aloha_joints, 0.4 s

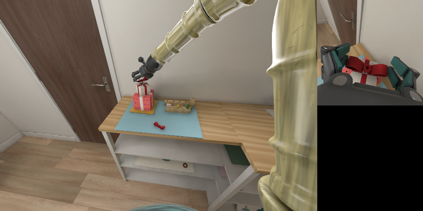R joints 150 5 22 101 35 1 127, 894 12 266, 72 37 -58, 46 -89 0, 104. Torso joints 579. Camera 137 -12 544, 81 -11 -58, -13 -99 0
[2.610, 0.094, 0.384, 1.756, 0.605, 0.022, 2.215, 0.93, 0.579]

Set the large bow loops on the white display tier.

[2.583, 0.114, 0.403, 1.768, 0.595, 0.058, 2.200, 0.88, 0.579]
